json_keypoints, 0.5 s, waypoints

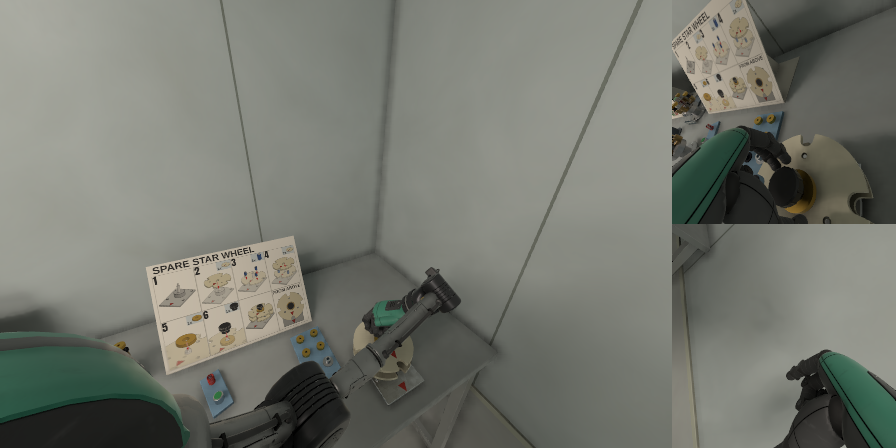R 212 -566 1134, 17 -33 -93, 98 15 13, 64, tips 15 -7 124, 15 101 125, 6 44 74, -10 41 66, -21 39 60. L 524 125 957, 1 0 -100, 5 -100 0, 56, tips 15 -11 124, 24 -82 125, 7 -82 125, -10 -40 66, -22 -39 59. Base. Head 28 25. Camera 87 43 1489, 80 42 -43, 47 -88 -1
{"right": {"points": [191.0, -526.6, 1245.0, 170.5, -572.8, 1128.3, 253.2, -559.9, 1139.1], "thumb": [15.4, -7.1, 124.4], "index": [14.8, 100.9, 125.2], "middle": [6.2, 43.8, 74.1], "ring": [-9.7, 40.6, 65.7], "little": [-21.2, 38.9, 59.6]}, "left": {"points": [523.2, 125.6, 1076.7, 526.2, 87.4, 956.8, 522.6, 163.2, 956.5], "thumb": [14.6, -11.0, 123.9], "index": [23.9, -81.7, 125.2], "middle": [6.7, -82.1, 125.1], "ring": [-9.6, -39.9, 65.9], "little": [-21.5, -39.5, 59.3]}, "base": [0.0, 0.0, 0.000], "head": [0.488, 0.436]}

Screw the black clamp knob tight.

{"right": {"points": [190.7, -526.6, 1245.0, 170.2, -572.9, 1128.3, 252.9, -560.0, 1139.2], "thumb": [15.4, -7.9, 124.2], "index": [14.8, 101.3, 125.0], "middle": [6.2, 43.8, 74.2], "ring": [-9.8, 40.6, 64.9], "little": [-20.9, 38.8, 59.7]}, "left": {"points": [521.8, 130.6, 1078.1, 519.3, 111.6, 958.1, 526.8, 148.4, 958.0], "thumb": [16.7, -42.9, 118.0], "index": [23.0, -63.6, 123.3], "middle": [5.7, -65.0, 122.1], "ring": [-9.6, -39.9, 62.9], "little": [-21.5, -39.5, 57.3]}, "base": [0.0, 0.1, 0.000]}
